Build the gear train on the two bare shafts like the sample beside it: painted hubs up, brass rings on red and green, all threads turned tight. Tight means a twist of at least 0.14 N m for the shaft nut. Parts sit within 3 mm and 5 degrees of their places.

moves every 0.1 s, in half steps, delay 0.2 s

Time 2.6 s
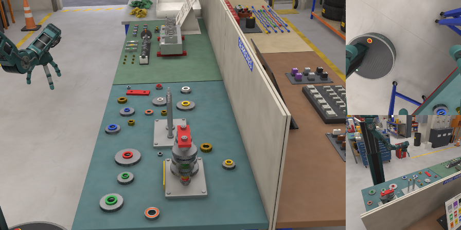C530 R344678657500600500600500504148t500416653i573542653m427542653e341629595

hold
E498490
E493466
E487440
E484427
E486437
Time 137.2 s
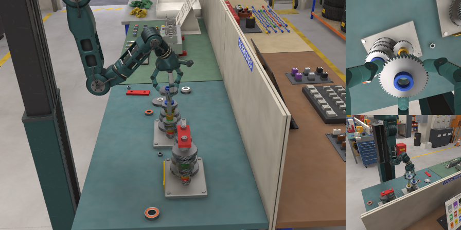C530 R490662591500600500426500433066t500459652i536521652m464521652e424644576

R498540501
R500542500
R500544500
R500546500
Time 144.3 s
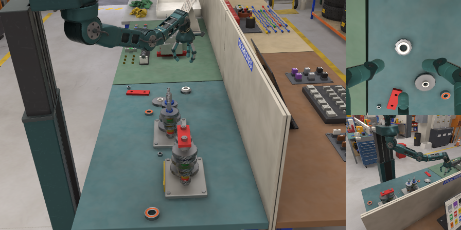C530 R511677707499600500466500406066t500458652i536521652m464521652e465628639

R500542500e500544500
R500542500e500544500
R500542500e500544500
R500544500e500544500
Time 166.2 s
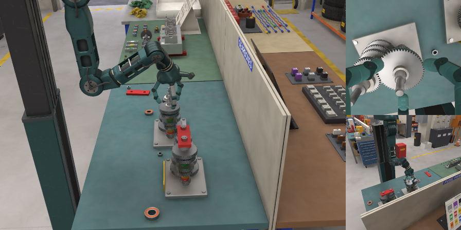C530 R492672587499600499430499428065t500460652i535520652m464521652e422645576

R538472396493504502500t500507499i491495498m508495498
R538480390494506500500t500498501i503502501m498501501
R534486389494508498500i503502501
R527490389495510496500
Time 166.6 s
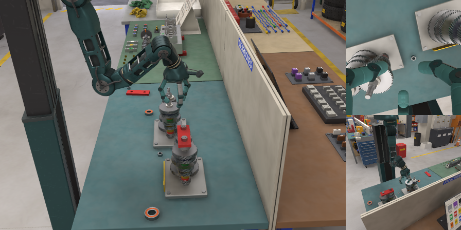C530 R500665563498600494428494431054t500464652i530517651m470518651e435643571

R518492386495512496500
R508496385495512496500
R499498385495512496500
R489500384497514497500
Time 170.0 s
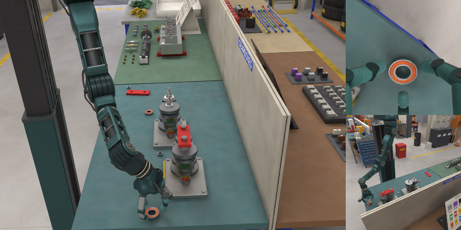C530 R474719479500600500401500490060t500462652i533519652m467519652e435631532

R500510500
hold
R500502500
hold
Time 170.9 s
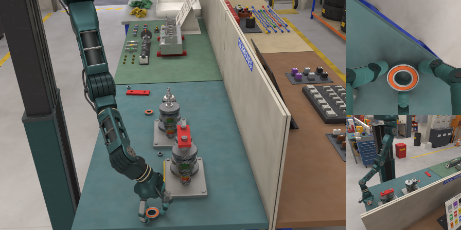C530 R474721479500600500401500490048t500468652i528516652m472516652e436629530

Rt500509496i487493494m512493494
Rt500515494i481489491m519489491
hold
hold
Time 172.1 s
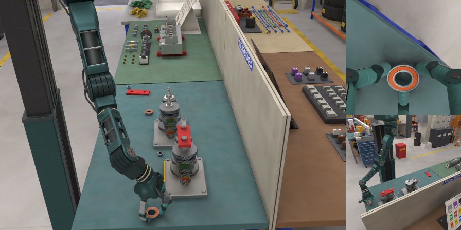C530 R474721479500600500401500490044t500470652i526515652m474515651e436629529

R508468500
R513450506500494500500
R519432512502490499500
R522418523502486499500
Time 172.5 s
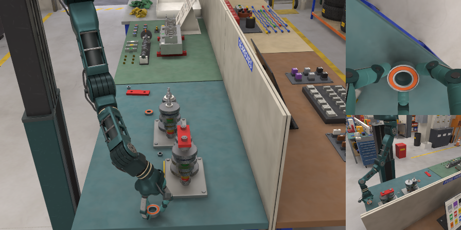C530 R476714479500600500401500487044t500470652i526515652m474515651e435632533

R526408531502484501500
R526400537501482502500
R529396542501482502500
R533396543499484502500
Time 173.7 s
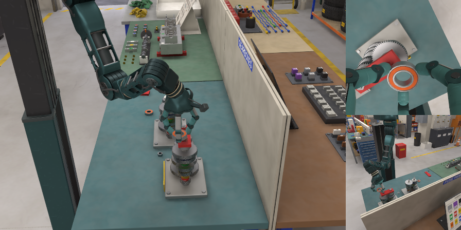C530 R502661512500600499412499453044t500470652i526515652m474515651e446634546

R531504612500484500500i483489492m517489492
R524506614500486500500i483489492m517489492
R520504615502486501500i483489492m517489492
R511502616502486499500i483489492m517489492
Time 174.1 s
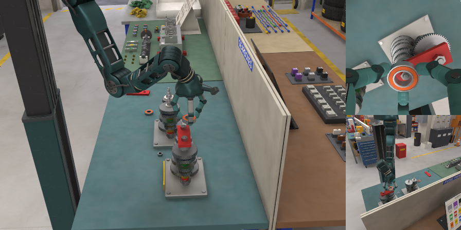C530 R509661537498600499418498443044t500469652i526515652m474515651e448637557

R503502616502488499500i483489492m517489492
R492500617500488500500i483489492m517489492
R482500616500488500500i483489492m516489492
R472498613502488501500i483489492m516489492
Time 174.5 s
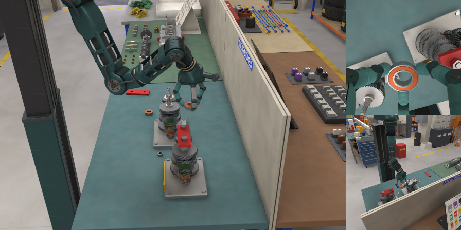C530 R510662563499600499424498435044t500469652i526515652m474515651e445640567

R464496610502488501500i483489492m516489493
R457496608502490501500i483489492m516489493
R452496604502490501500i483489492m516489493
R450496598502490499500i483489492m516489493
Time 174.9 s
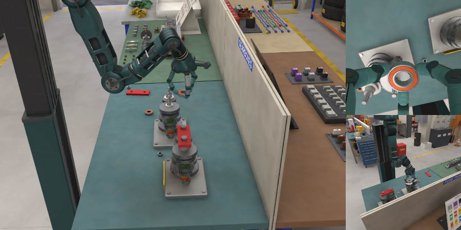C530 R503661587498600499430498429044t500469652i526515652m474515651e438642576

R449496587502492499500i483489492m516489493
R457502566502494499500i483489492m516489493
R470508543502494499500i483489492m516488493
R484508518i483489492m516488493
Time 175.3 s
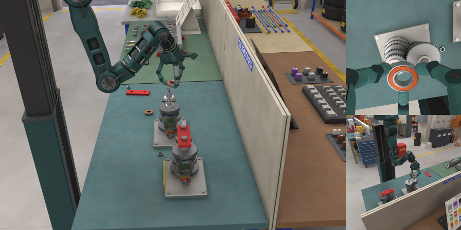C530 R492661606500600500435499424044t500469652i526515652m474515651e431644579

R497502503i483489492m516488493
Ri483489493m516488493
Ri483489493m516488493
R500502500i483489492m516488493
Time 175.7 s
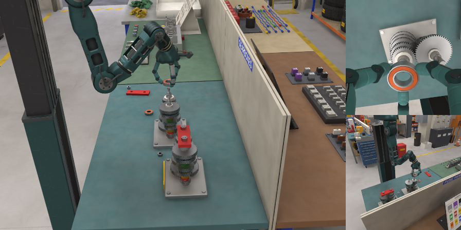C530 R490662609500600500436500423044t500469652i526515652m474515651e429644579

R498514499i483489492m516488493
R496528499i483488492m516488493
R498534499i484488492m516488493
R500536500i484488492m516488493
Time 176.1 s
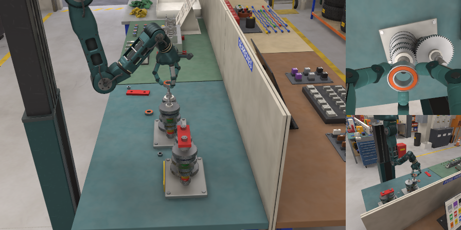C530 R490666609500600500436500423044t500469652i526515652m474515651e427644578

R500538500i484488492m516488493
R500536500t500511496i487491495m512491495
R500532500t500504499i496497499m504497499
R498524499t500499500i501500500m499500500
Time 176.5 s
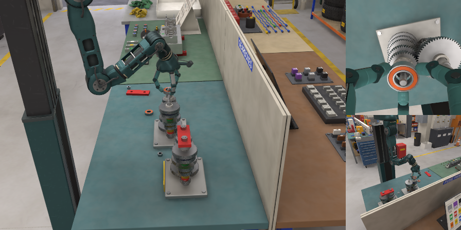C530 R490673609500600500436500423044t500469652i526515652m473515651e422645577

R500514500
Rt500498500i501501500m499501500
Rt500498500i502501500m499501500
Rt500495500i505503500m496502500
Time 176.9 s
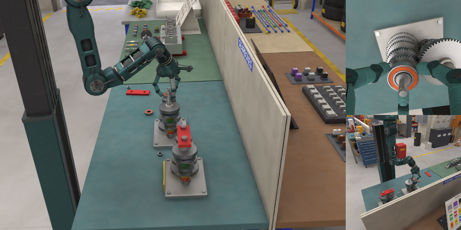C530 R490677609500600500436500423049t500467652i528516652m471517652e421645577

Rm495503500
Rt500500501i501500500m500500501
R500484500t500502500
R501462502t500502500
R509454513500498500500
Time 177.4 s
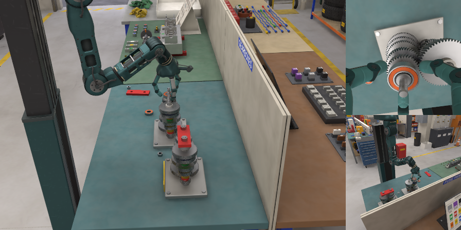C530 R490677609500600500436500423056t500464652i531518652m468518652e421645577

R515460526499494502500
R514478544501492502500
R508498563502490501500
R488510567502488499500
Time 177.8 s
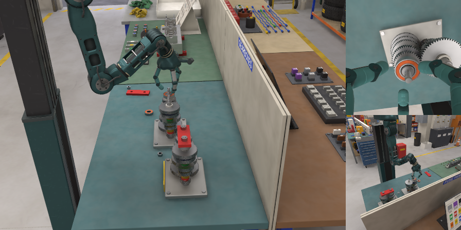C530 R492668613499600500438500422053t500465652i530517652m470517653e429644580

R462516564501490496500
R446534555497492495500
R444556548495490496500
R450578541498486499500
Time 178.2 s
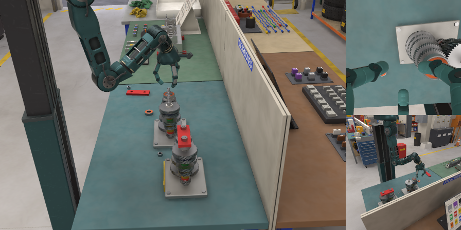C530 R487671627501600501444501417053t500465652i530517652m470517653e426644581

R455590537503482503500
R454592540505478506500
R451586550503476503500
R450576556502478501500
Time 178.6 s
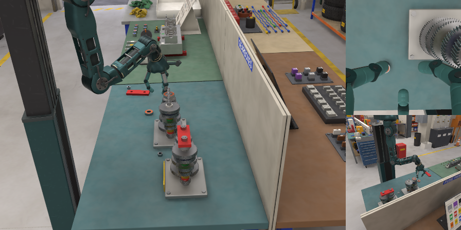C530 R476688636500600499455499411053t500465652i530517652m470517653e420645578

R448568555502480501500
R459558544502484501500
R477546527502490501500
R490526512
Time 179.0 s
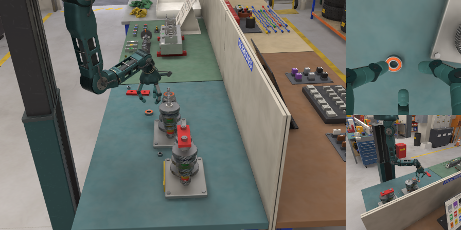C530 R465705648499600499470499405053t500465652i530517652m470517653e420645579

R497508503
hold
hold
R500514500
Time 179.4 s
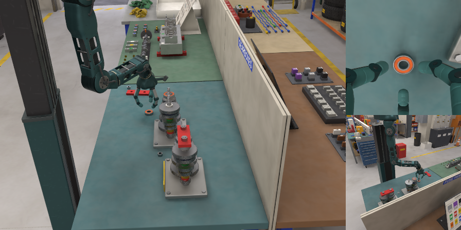C530 R463709650499600500472500404053t500465652i530517652m470517653e421645580

R500530500
R500540500
R500542500501498498500
R501536498
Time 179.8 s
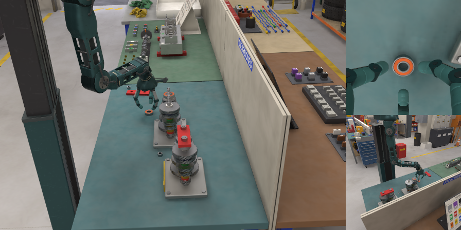C530 R463715650499600500472500404053t500465652i530517652m470517653e421645580

R501524498
R500512500
hold
hold
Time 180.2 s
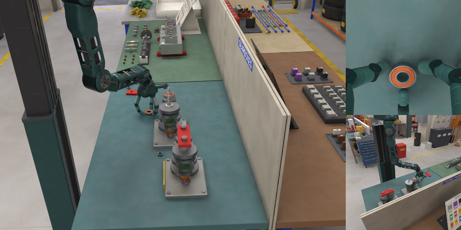C530 R463721650500600500473500404053t500465652i530517652m470517653e422645581

Rt500502500i499499500m503498499
Rt500508500i494496500m508496499
Rt500511500i491495500m511494500
Rt500511500i491495500m509495500
Rt500501499i498499499m502499499
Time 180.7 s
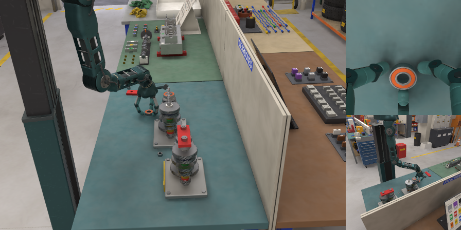C530 R463721650500600500473500404043t500470652i527515652m475515652e422645581

Rt500507496i491495495m510494494
Rt500514493i483490491m518490490
Rt500515493i482490491m519489490
hold
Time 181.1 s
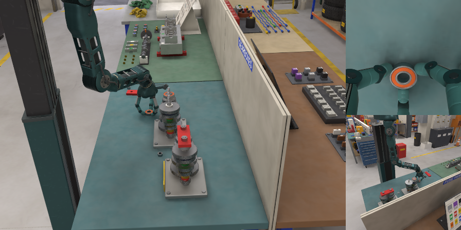C530 R463721650500600500473500404038t500473652i524514652m477513652e422645581

Rt500514494
hold
hold
R503476497500502500500
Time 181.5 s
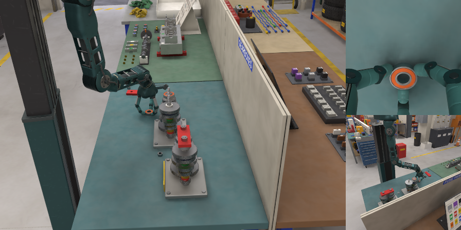C530 R463721650500600500473500404037t500473651i523513651m477513652e422645581

R507450492
R516426474500504500500
R524412455499506502500
R531406447499508502500
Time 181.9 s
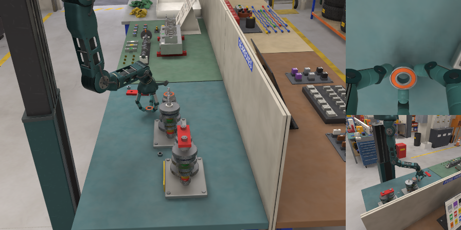C530 R465711648500600501471501404037t500473651i523513651m477513652e420645578

R534404443498508499500
R534402443498510499500
R532404443498510501500
R533404441499512502500
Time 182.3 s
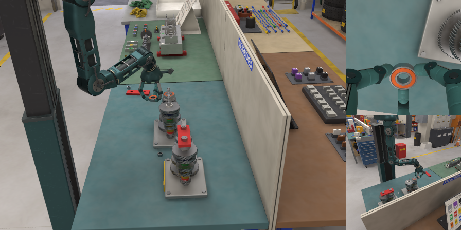C530 R473687634500600501464501407037t500473651i523513651m477513652e417645575

R534404437499512502500
R530410434498514501500
R529420432498516501500
R535444421498522499500
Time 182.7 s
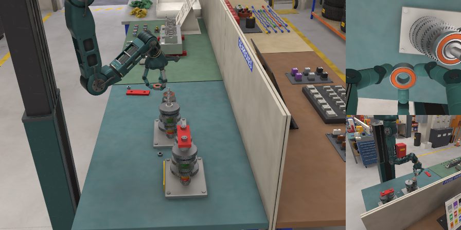C530 R479669622499600501456500410037t500473651i523513651m477513652e421645578

R539470412498526499500
R537486405498530499500
R533494405498528499500
R523502423498522499500
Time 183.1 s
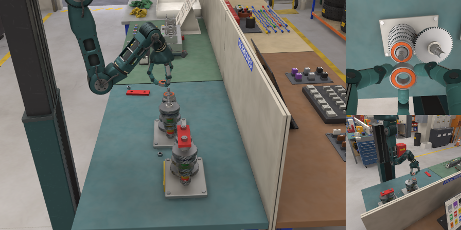C530 R486661603500600501440500420037t500473651i523513651m477513652e425644577

R516508448498516499500
R509508476i484491493m518488491
R504504495m518488491
Rm518488491
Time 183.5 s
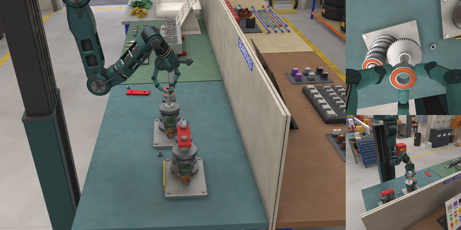C530 R490662591500600500431500428037t500473651i523513651m477513652e425644576

Rm518488491
R500502500m518488491
R500514500m518488491
R500526500m518488491
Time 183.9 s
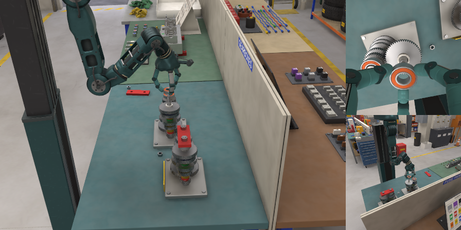C530 R490663591500600500431500428037t500473651i523513651m477513652e425644576

R500534500m518488491
R500536500m518488491
R500536500m518488491
R500536500t500511496i488493495m514491493
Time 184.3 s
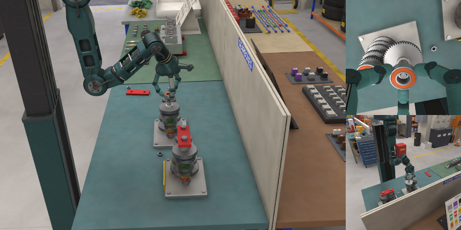C530 R490670591500600500431500428037t500473651i523513651m477513652e421645576

R500530500t500504499i496498499m505497498
R500522500t500499500i501500500m499500500
R500514500t500499500
Rt500498500i501501500m499501500
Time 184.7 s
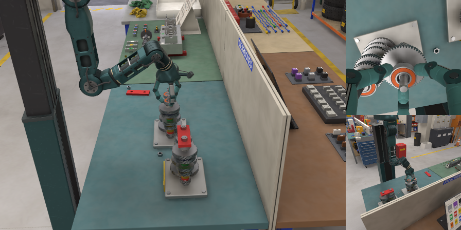C530 R490676591500600500431500428039t500472652i524514652m476514652e418645576

Rt500498500i502501500m499501500
Rt500496500i503502500m497502500
Rt500497500
Rt500500499i501500500m499501500
R502484501t500495500i505503500m495503500
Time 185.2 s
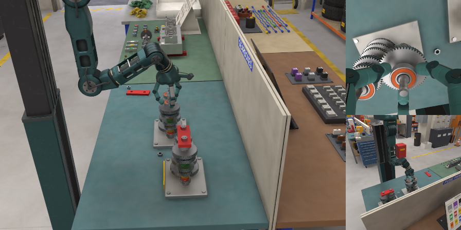C530 R490677591500600500431500428046t500468652i527516652m473515652e417645576

R503460503t500489501i510506501m490506501
R505454518500492500500t500486501i512507501m488507501
R507462538499480502500m491505500
R509480567499466502500
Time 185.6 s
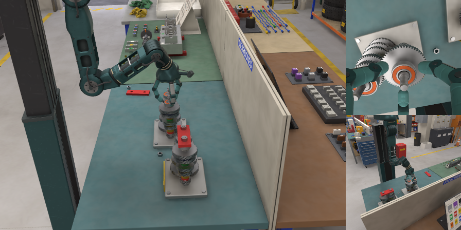C530 R490671592500600500431500427062t500460652i534520652m466520653e421645576

R506500596501454502500
R495508611502450501500
R481506618502450501500
R470508618502450501500
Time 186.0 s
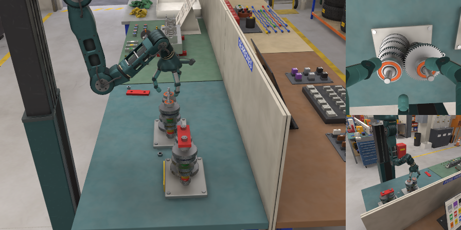C530 R492668608499600499454499411076t500454652i540523653m460523652e430644579

R465510617502450501500
R463514616502452501500
R460516617502452501500
R456514616504454501500
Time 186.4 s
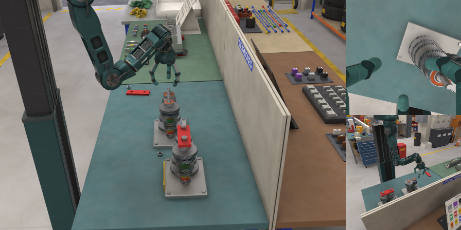C530 R485670634499600499491499400076t500454652i540523653m459523652e435642587

R455514614504456501500
R453514613502456501500
R451512613502456501500
R451510613502456501500
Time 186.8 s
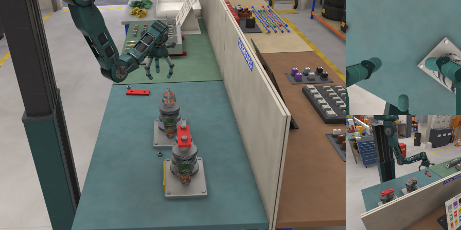C530 R476674659499600499525499403077t500454652i540523653m459523652e439639600

R449510612502458501500
R448510610504460501500
R447508607504460499500
R450506598502462499500
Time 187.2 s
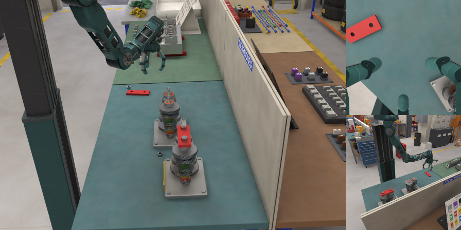C530 R464676684499600498555499416077t500454652i540523653m459523652e441630617

R454504584502466501500
R461502566502474501500
R474500544502484499500
R487500523504490499500
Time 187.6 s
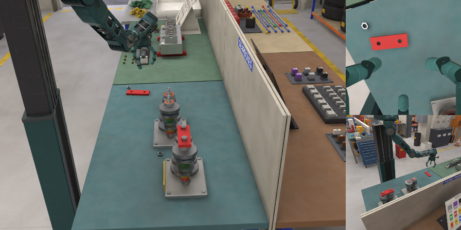C530 R453677704500600499576499435077t500454652i540523653m459523652e441617634

hold
hold
R501500498
hold
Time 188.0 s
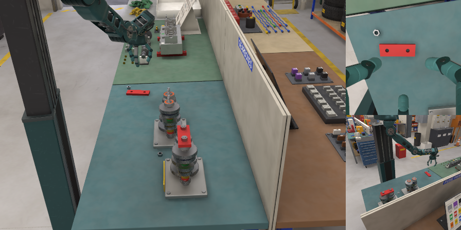C530 R451677709500600500580500440077t500454652i540523653m459523652e441615636

hold
hold
R502500501
hold
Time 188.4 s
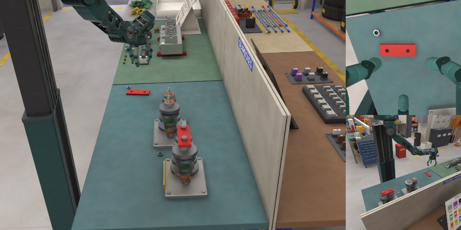C530 R451677709500600500580500439077t500454652i540523653m459523652e441615636

R500500500
hold
hold
R500502500
R500508500e501504502
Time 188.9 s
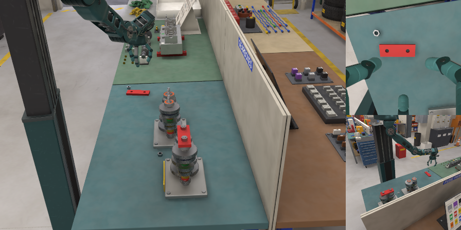C530 R451677709500600501580500439077t500454652i540523653m459523652e441615636

R500520500e501518502
R500534500e499532502
R500546500e501538502
R502548501e501538502
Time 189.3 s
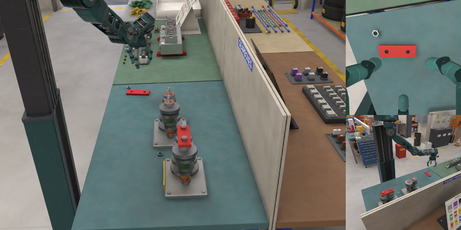C530 R451682709500600500580500439077t500454652i540523653m459523652e441619636

R500542500e501538502
R500536500e500538500
R500536500e500538500
R501536498e500538500
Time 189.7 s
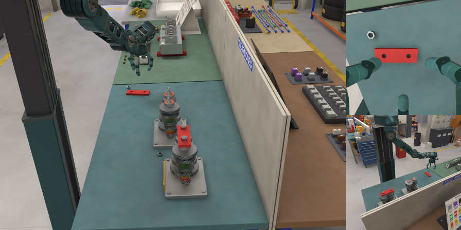C530 R451692709500600500580500439077t500454652i540523653m459523652e441627637

R500534500e500536500
R500534500e499536502
R500538500e499536502
R500536500e500538500
